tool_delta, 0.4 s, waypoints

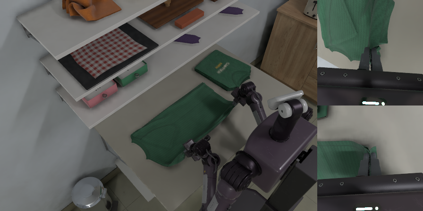R 410 1434 1116, -18 96 22, 63 28 -72, 3. L 72 1371 740, -32 87 38, 57 50 -65, 3. Base. Camera 1495, -5 79 62, 100 6 0

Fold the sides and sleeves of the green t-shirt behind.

R501481496498500500497 L500448508498500500497
